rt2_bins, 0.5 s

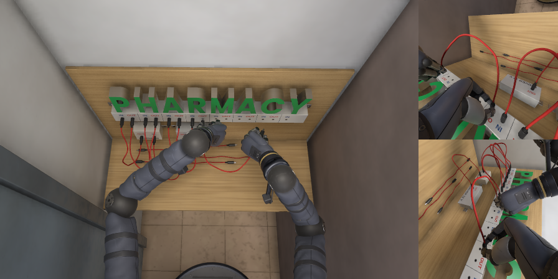R 602 -132 327, 74 -35 -57, 36 93 -9, 2, tips 14 33 124, 17 55 126, 6 45 63, -10 42 56, -22 42 51. L 647 44 301, 77 31 -56, 8 82 56, 0, tips 15 -35 124, 17 -55 126, 7 -45 63, -10 -43 56, -22 -42 51. Base. Camera 190 21 1287, 39 1 -92, 2 -100 0

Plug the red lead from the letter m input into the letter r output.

0 128 128 128 128 128 128 255 128 128 128 128 128 128 128 128 128 128 128 128 128 128 128 130 128 128 128 128 128 255 128 126 126 128 130 127 128 128 128 128 128 128 128 128 128 128 128 128
